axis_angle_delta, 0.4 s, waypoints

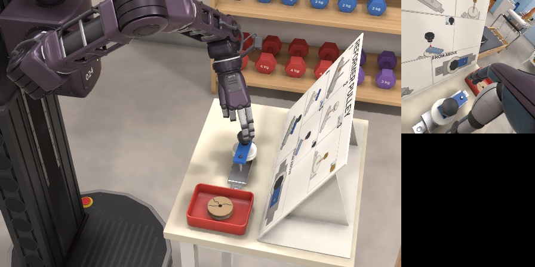R 491 -67 133, 9 10 -99, 37 -93 -6, 81, tips 12 -11 103, 20 90 104, 6 90 106, -8 34 53, -18 33 49. Base. Camera 643 -1116 1063, -17 72 -68, 98 21 -3

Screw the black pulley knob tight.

position: -1.7 -2.1 3.1; rotation: 0.42 -0.43 0.80 17.7; thumb: -0.1 -0.1 0.0; index: 0.0 0.1 0.0; middle: 0.0 0.0 0.0; ring: 0.0 0.0 0.3; little: 0.0 0.0 0.0
base: 0.0 0.0 0.0
